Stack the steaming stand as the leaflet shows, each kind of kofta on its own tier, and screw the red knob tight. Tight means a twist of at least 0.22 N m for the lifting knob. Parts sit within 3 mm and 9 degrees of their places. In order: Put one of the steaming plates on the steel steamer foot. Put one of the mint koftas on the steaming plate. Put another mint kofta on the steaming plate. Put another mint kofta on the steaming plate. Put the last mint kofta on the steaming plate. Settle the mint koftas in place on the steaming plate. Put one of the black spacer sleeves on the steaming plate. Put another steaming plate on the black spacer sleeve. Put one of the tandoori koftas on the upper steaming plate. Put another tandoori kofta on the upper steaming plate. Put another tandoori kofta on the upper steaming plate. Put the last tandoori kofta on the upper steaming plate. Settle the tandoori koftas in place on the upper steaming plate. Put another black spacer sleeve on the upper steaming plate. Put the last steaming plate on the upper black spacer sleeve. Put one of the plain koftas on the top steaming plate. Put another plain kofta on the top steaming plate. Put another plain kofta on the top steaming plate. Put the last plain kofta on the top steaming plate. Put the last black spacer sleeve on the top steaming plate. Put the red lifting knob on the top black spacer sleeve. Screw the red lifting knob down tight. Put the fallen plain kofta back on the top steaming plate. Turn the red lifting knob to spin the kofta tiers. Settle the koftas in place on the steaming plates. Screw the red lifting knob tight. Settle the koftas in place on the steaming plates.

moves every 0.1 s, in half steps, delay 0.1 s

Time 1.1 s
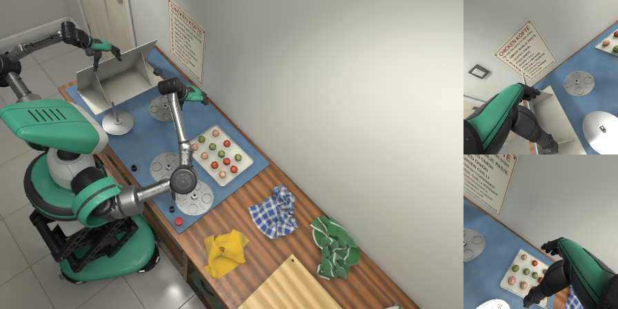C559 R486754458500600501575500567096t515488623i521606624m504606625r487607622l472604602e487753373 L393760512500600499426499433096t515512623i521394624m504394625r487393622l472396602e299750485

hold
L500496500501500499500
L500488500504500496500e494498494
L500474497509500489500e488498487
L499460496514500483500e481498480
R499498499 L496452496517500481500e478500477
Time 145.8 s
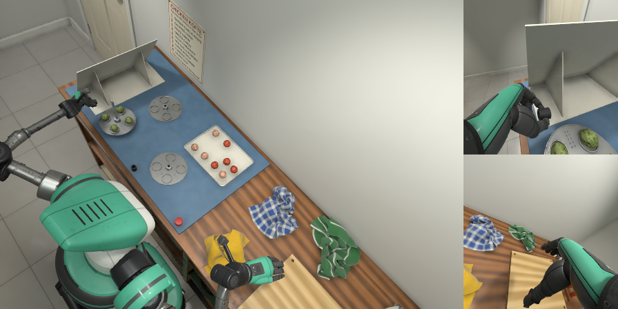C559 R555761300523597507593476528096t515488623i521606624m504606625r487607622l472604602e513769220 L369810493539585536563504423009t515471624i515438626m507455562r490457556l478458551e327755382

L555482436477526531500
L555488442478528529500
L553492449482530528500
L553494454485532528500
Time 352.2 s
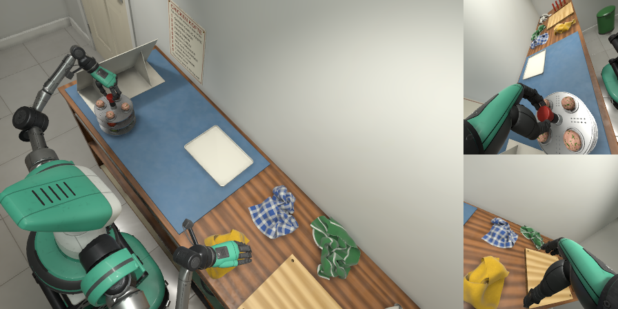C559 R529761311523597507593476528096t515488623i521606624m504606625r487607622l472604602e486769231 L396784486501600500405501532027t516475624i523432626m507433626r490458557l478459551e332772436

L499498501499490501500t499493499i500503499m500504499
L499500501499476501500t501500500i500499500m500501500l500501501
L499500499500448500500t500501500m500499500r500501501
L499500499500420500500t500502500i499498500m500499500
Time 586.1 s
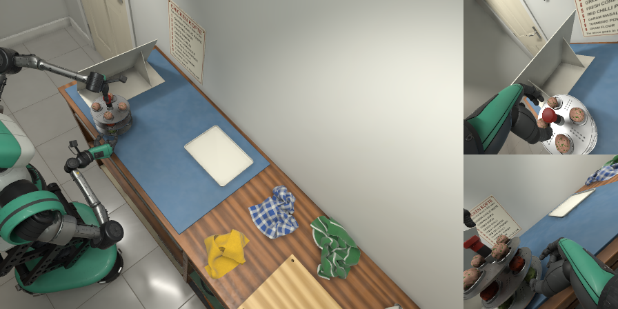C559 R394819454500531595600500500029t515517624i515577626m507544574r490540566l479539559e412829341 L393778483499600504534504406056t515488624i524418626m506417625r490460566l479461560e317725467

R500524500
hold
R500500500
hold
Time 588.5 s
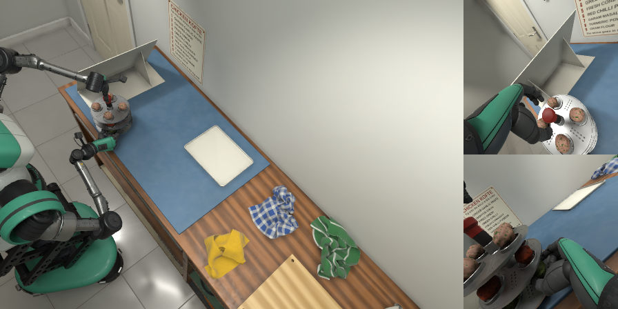C559 R394824468500533595600500500022t515521624i515571626m507544574r490540566l479539559e409829352 L393778483499600504534504406056t515488624i524418626m506417625r490460566l479461560e317724467

Rt500503499i501495498m500500499r500500499l500500499
Rt500504499m500500497r500501498l500500498
Rt500507499r500500497
Rt500505500i500496500m500500497r500500497l501501498
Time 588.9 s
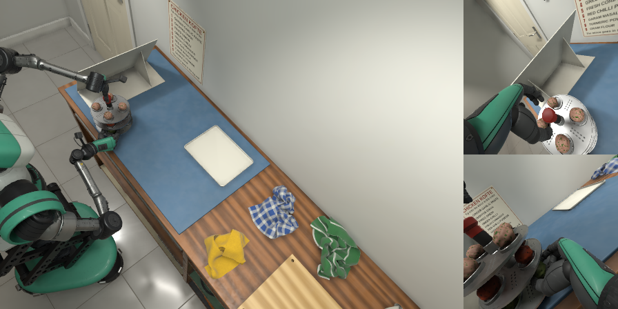C559 R394824468500533595600500500021t515520624i515568625m507544573r490540565l478539559e409829352 L393778483499600504534504406056t515488624i524418626m506417625r490460566l479461560e317724467

hold
hold
hold
hold
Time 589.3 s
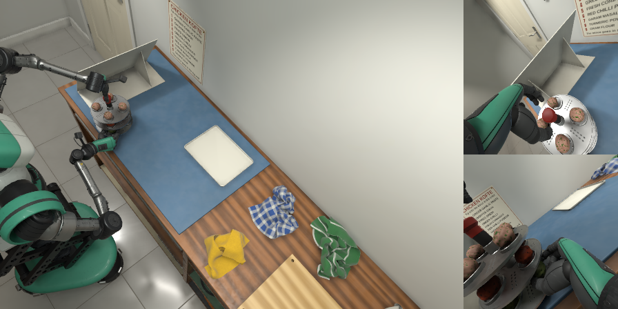C559 R394824468500533595600500500021t515521625i515569626m507544570r490540562l479540557e409829352 L393778483499600504534504406056t515488624i524418626m506417625r490460566l479461560e317724467

hold
R500498500
hold
R500496503
hold
R500498503
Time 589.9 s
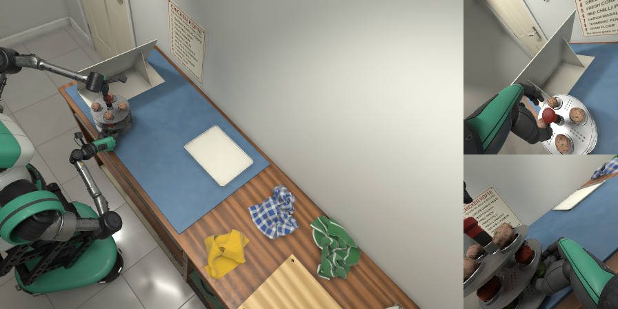C559 R394824468500533594600500500021t515521625i515569626m507544570r490540562l479540557e409829352 L393778483499600504534504406056t515488624i524418626m506417625r490460566l479461560e317724467

R501498501
R503498503
R501500501
R501502501t501505499m500500499r500501499l500500499
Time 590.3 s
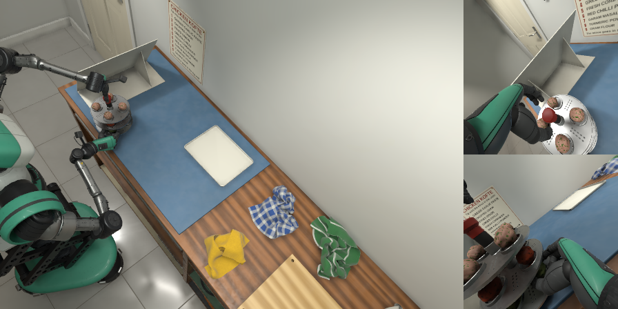C559 R394824469500533595600500500021t515521625i515569626m507544570r490540562l479540557e409829352 L393778483499600504534504406056t515488624i524418626m506417625r490460566l479461560e317724467

R500502500
hold
R499502499
hold
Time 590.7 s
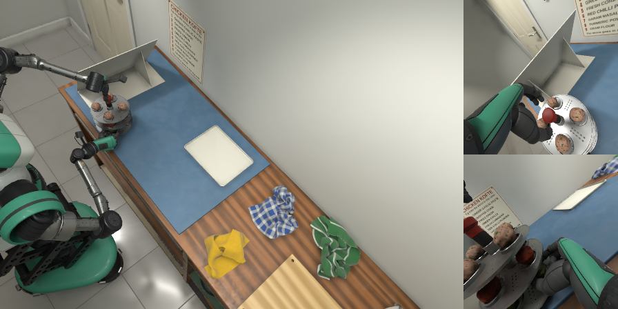C559 R394824469500533595600500500020t515521625i515569626m507544569r490541561l479540556e409829352 L393778483499600504534504406056t515488624i524418626m506417625r490460566l479461560e317724467

hold
R500500500t500503499i500497499
Rt500501500i500499500
Rt500499500i500501500
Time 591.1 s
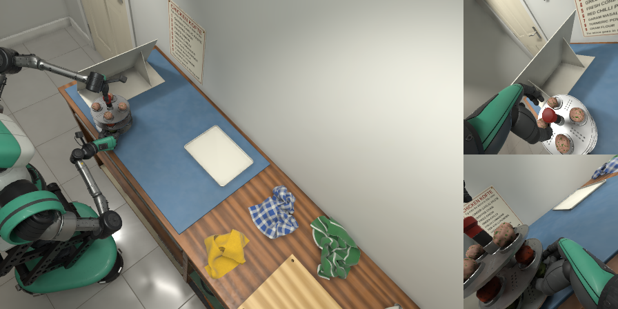C559 R394824469500533595600500500021t516521624i515569626m507544569r490541561l479540556e409829352 L393778483499600504534504406056t515488624i524418626m506417625r490460566l479461560e317724467

Rt500499500i500501500
Rt500498500i500502500
Rt500497500i500503500
Rt500495500i500507500m500500501r500500501l500500501
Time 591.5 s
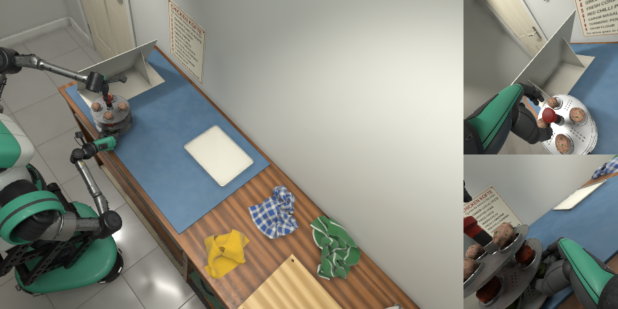C559 R394824469500533595600500500023t516519624i515571626m507544569r490541561l479540556e409829352 L393778483499600504534504406056t515488624i524418626m506417625r490460566l479461560e317724467

Rt500497500m500500503r500500502l500500502
Rm500500504
Rr500500502l500500502
Rr500500502
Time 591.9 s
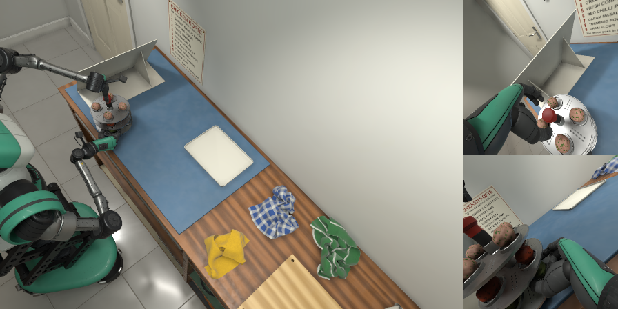C559 R394824469500533595600500500030t516516624i515577626m507543572r490541563l478540557e409829352 L393778483499600504534504406056t515488624i524418626m506417625r490460566l479461560e317724467

Rm499500501
Rt499501500r500500502
Rr500499501l501499501
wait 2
R500500486
R499498470
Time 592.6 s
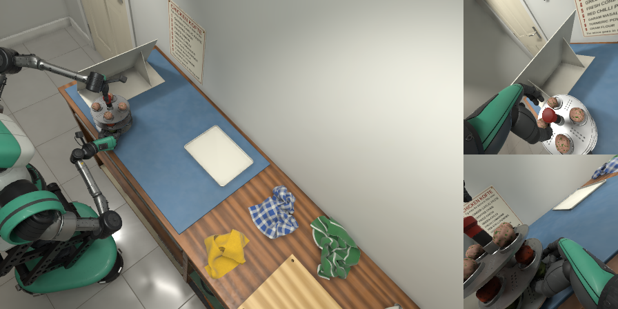C559 R394824469500533595600500500029t515516624i515578626m506543574r490540566l479539559e409829352 L393778483499600504534504406056t515488624i524418626m506417625r490460566l479461560e317724467

R499498459
R499498459
R499498459e512498466
R499498459e513496468
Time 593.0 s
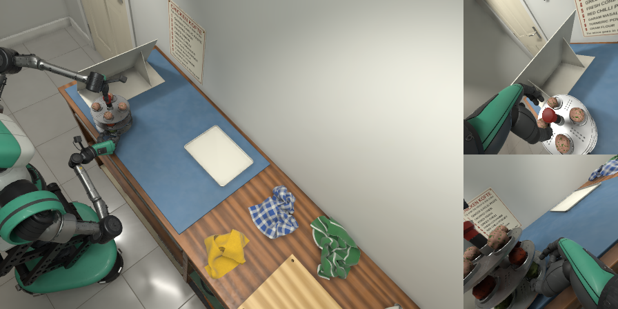C559 R394824462500533594600500500029t515516624i515578626m506543574r490540566l479539559e410830346 L393778483499600504534504406056t515488624i524418626m506417625r490460566l479461560e317724467

R501498460e512496469
R499496467
R499496482
R499498493
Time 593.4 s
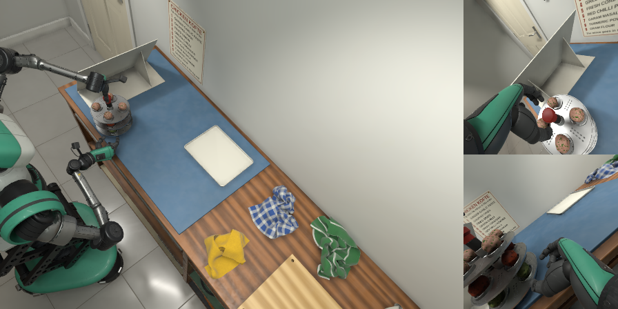C559 R394824454500533595600500500029t515516624i515578626m506543574r490540566l479539559e413829340 L393778483499600504534504406056t515488624i524418626m506417625r490460566l479461560e317725467

hold
hold
hold
L500512500
L500528500
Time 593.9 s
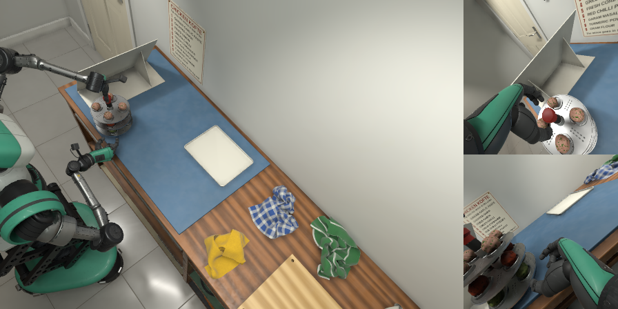C559 R394823453500533595600500500029t515516624i515578626m506543574r490540566l479539559e413829339 L393778483499600504534504406056t515488624i524418626m506417625r490460566l479461560e317725467

L499538501e504506504
L500538500
L500534500
L499530499
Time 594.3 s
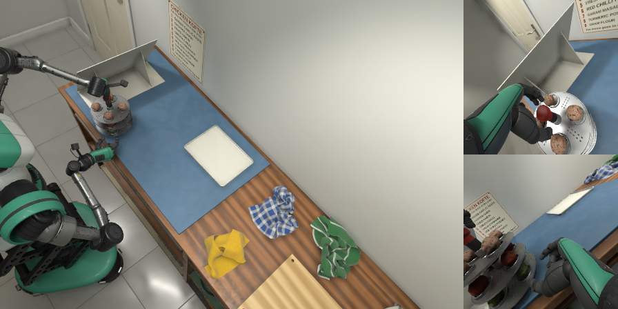C559 R394823454500533595600500500029t515516624i515578626m506543574r490540566l479539559e413829339 L393785483499600504534504406056t515488624i524418626m506417625r490460566l479461560e318726468

L500518500
hold
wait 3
Lt500495500i500505500m500505500
hold
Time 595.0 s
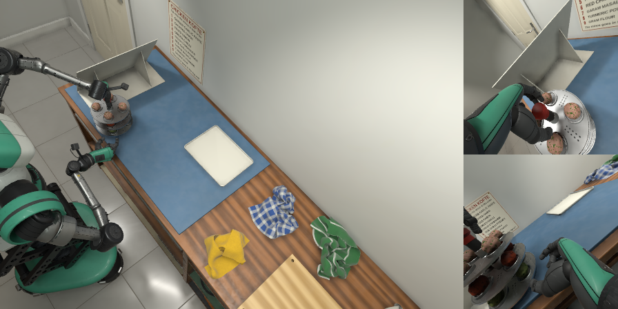C559 R394823453500533595600500500029t515516624i515578626m506543574r490540566l479539559e413829339 L393788483499600504534504406056t515488624i524418626m506417625r490460566l479461560e318727469

Lt500495500i500505500m500505500
Lt500496500i500505500m500505500
Lt500496500i500506500m500505500
Lt500496500i500506500m500505500
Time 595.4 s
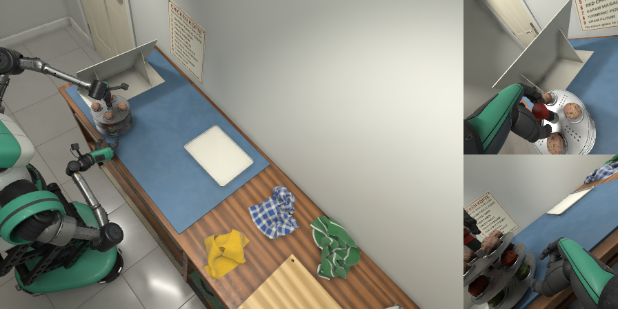C559 R394823453500533595600500500029t515516624i515578626m506543574r490540566l479539559e413829339 L393788483499600504534504406045t515483624i524424626m506424625r490460566l479461560e318727469

Lt500496500i500506500m500505500
Lt500496500i500506500m500505500
Lt500496500i500506500m500505500
Lt500495500i500501500m500505500
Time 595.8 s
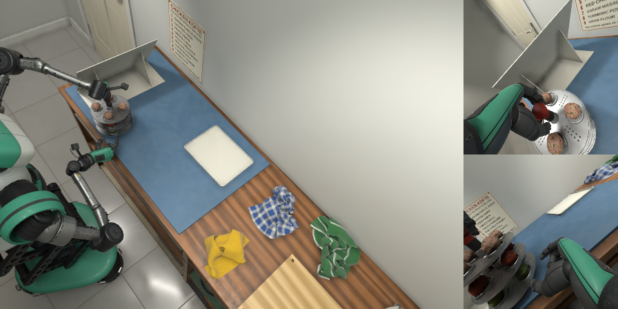C559 R394823453500533595600500500029t515516624i515578626m506543574r490540566l479539559e413829339 L393788484499600504534504406033t515478625i524430626m506430625r490460566l479461560e318727469

Lt500495500i500500499m501500500
Lt500495500m500499500
Lt500495500
Lt500495500
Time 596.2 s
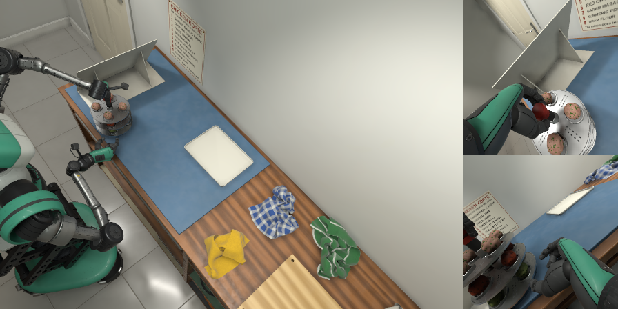C559 R394823454500533595600500500029t515516624i515578626m506543574r490540566l479539559e413829339 L393788484499600504534504406027t515473625i524431625m507431625r490460566l479461560e318727469

Lt500495500i499500500
Lt500499500m500501500
Lt501487495i499507498m500508497r500500499l500500498
Lt503473489i499515496m500514494r500500497l500500497
Lt504465483i498519494m499518492l501500497
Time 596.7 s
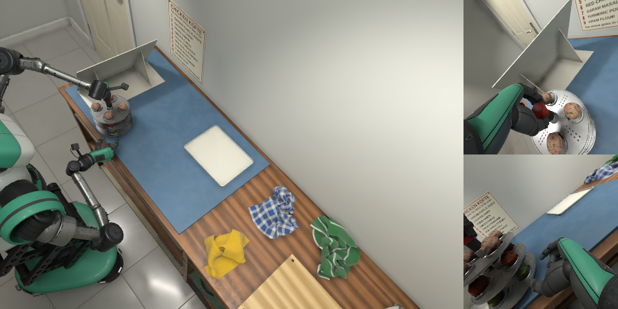C559 R394823453500533595600500500029t515516624i515578626m506543574r490540566l479539559e413829339 L393788483499600504534504406023t515469624i523431625m506432625r490460566l479461560e318727469

Lr500500497l501500497
Lr500500497
Ll500500497
Lt503469485r500500497
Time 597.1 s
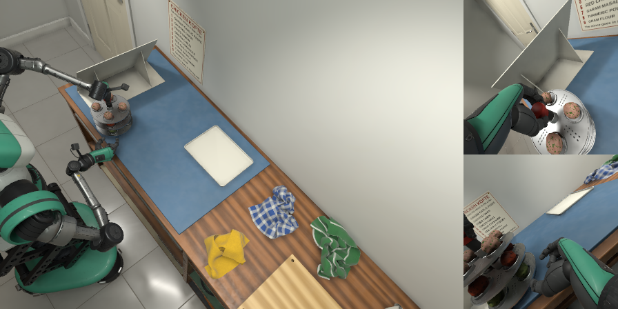C559 R394823453500533595600500500029t515516624i515578626m506543574r490540566l479539559e413829339 L393789483498600504534504406017t516466623i523433624m505434624r490460562l479461556e319727469

Ll500499498
Lr500499497l500499498
hold
hold
Lr499499499l500499499
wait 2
Lr500499499l500499499
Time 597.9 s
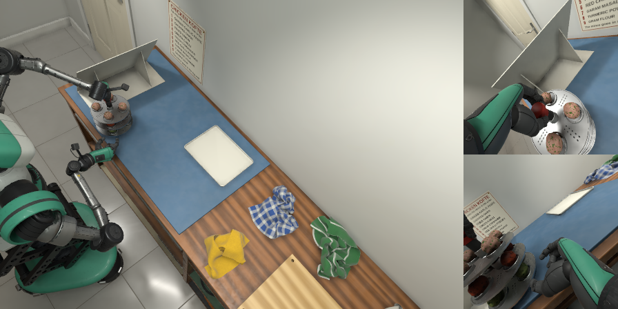C559 R394824453500533595600500500029t515516624i515578626m506543574r490540566l479539559e413829339 L393789483498600504534504406017t516466623i523433624m505434624r490458557l478459551e319727469

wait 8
Lt502469485m500515494r500499499
hold
L499492499
hold
hold
L499490499499500499500
L499488499
L499486499
hold
L499484499
L499482499
L499480499
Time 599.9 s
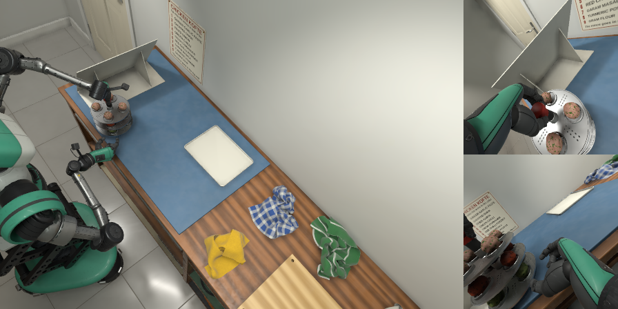C559 R394824454500533594600500500029t515516624i515578626m506543574r490540566l479539559e413829339 L393789483498600504534504406018t515466623i523433625m505434624r490457556l478458551e319727469

Lt504468484m500516493
L499480496
L499478496
hold
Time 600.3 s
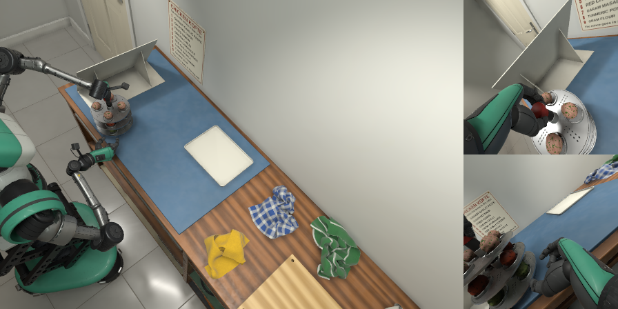C559 R394824454500533594600500500029t515516624i515578626m506543574r490540566l479539559e413829340 L393788484498600503534504406017t515466623i523433625m505433625r490457556l478458551e318727469

L496480496
L496482496
hold
hold
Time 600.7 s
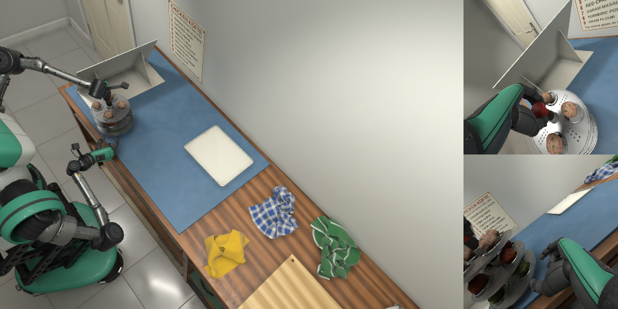C559 R394824454500533594600500500029t515516624i515578626m506543574r490540566l479539559e413829339 L393788484499600503534503406017t515465623i524433625m505433625r490457556l478458551e318727469

hold
hold
hold
hold
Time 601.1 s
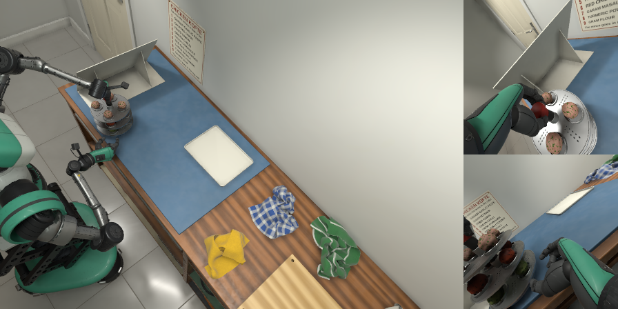C559 R394824454500533594600500500029t515516624i515578626m506543574r490540566l479539559e413829339 L393787484499600503534503406017t515465623i524433625m505433625r490457556l478458551e318727469

hold
hold
hold
hold
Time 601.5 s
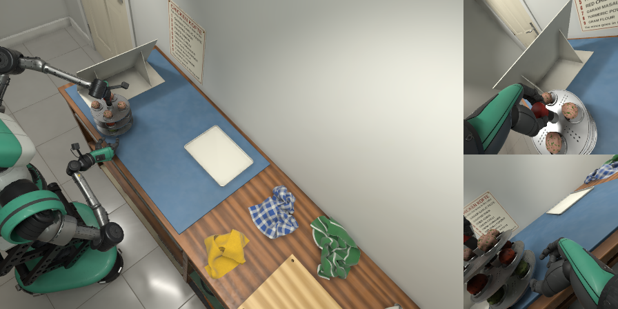C559 R394824454500533594600500500029t515516624i515578626m506543574r490540566l479539559e413829339 L393787484499600503534503406017t515465623i524433625m505433625r490457556l478458551e318727469

hold
hold
hold
hold
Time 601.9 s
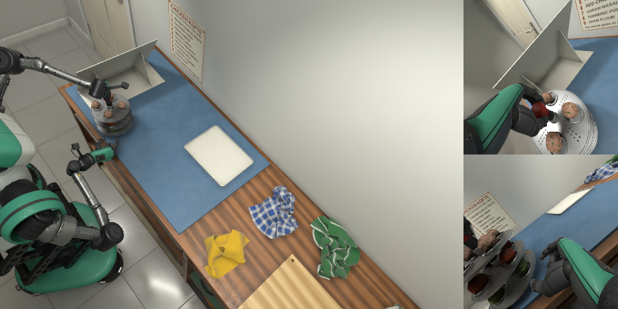C559 R394824454500533594600500500029t515516624i515578626m506543574r490540566l479539559e413829339 L393788484499600503534503406017t515465623i524433625m505433625r490457556l478458551e318727469

hold
hold
hold
hold
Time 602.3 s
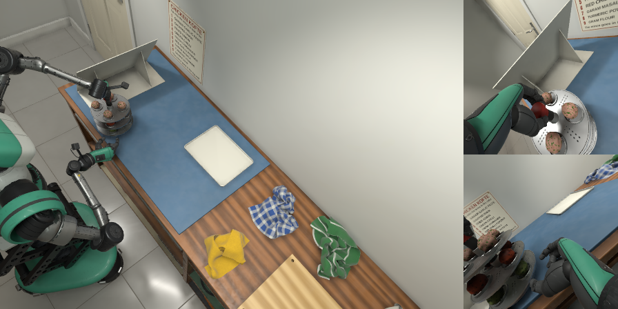C559 R394824454500533594600500500029t515516624i515578626m506543574r490540566l479539559e413829339 L393788484499600503534503406017t515465623i524433625m505433625r490457556l478458551e318727469

L499482496501500501500
hold
hold
L496472496504500502500
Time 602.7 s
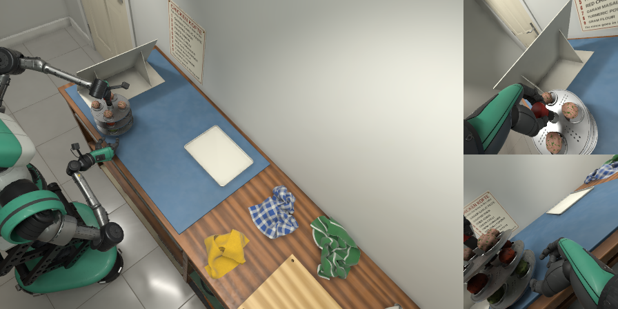C559 R394824454500533594600500500029t515516624i515578626m506543574r490540566l479539559e413829339 L394787484498600503534504406017t515465623i524433625m505433625r490457556l478458551e319727469

hold
hold
L497484494501500501500
hold
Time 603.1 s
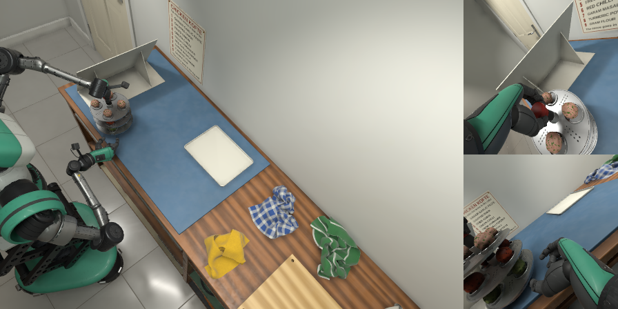C559 R394824454500533594600500500029t515516624i515578626m506543574r490540566l479539559e413829339 L393786484497600505534505406017t515465623i524433625m505433625r490457556l478458551e319726468

hold
hold
L496484496
hold
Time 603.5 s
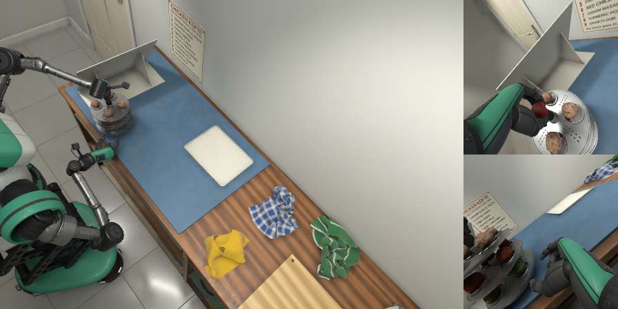C559 R394824454500533594600500500029t515516624i515578626m506543574r490540566l479539559e413829339 L393786484497600505534506406017t515465623i524433625m505433625r490457556l478458551e319726468

hold
hold
hold
hold
hold
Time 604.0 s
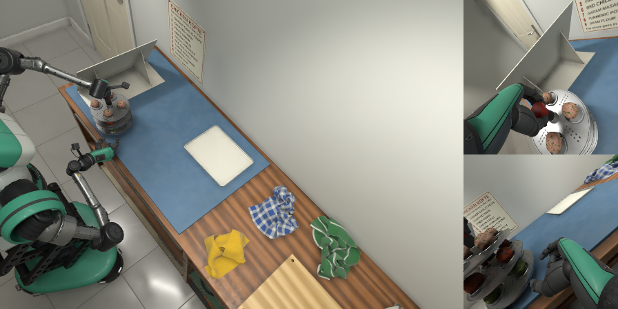C559 R394824454500533594600500500029t515516624i515578626m506543574r490540566l479539559e413829339 L393786484497600505534506406017t515465623i524433625m505433625r490457556l478458551e319726468

L496482493
L496480493
hold
hold
hold
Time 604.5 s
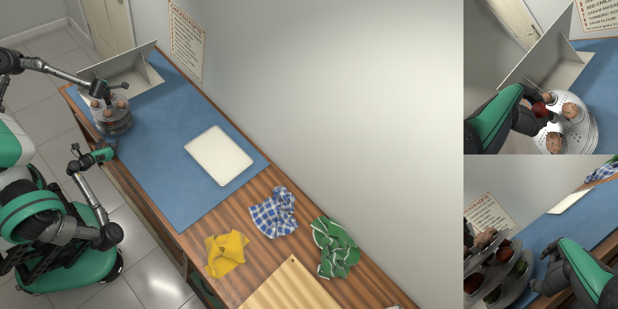C559 R394824454500533594600500500029t515516624i515578626m506543574r490540566l479539559e413829339 L393785483497600505534506406017t515465623i524433625m505433625r490457556l478458551e319726468

hold
hold
hold
hold
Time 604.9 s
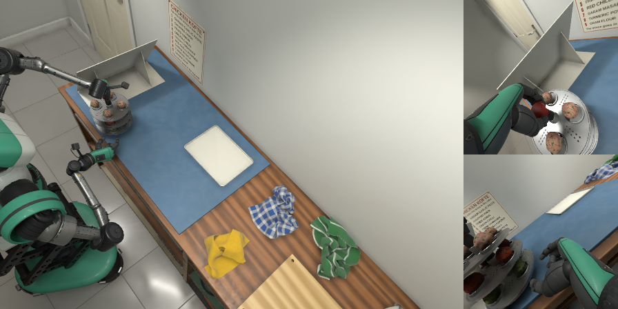C559 R394824454500533594600500500029t515516624i515578626m506543574r490540566l479539559e413829339 L393785483497600505534506406017t515465623i524433625m505433625r490457556l478458551e319726468

hold
hold
hold
hold
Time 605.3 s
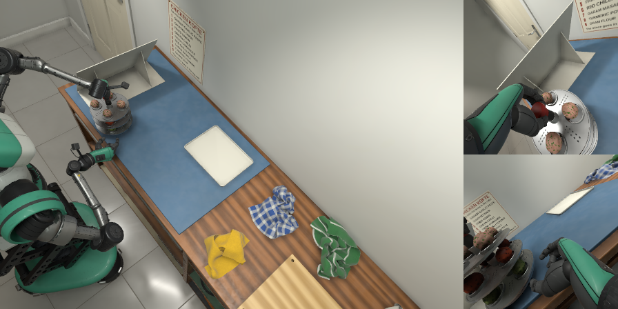C559 R394824454500533594600500500029t515516624i515578626m506543574r490540566l479539559e413829339 L393785483497600505534506406017t515465623i524433625m505433625r490457556l478458551e319726468

hold
hold
hold
L496484496501500501500
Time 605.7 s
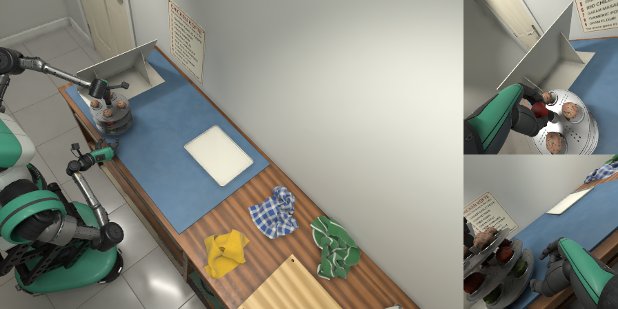C559 R394824454500533594600500500029t515516624i515578626m506543574r490540566l479539559e413829339 L393785483497600505534506406017t515465623i524433625m505433625r490457556l478458551e319726468

hold
L497486494503500503500
hold
L499486496503500503500
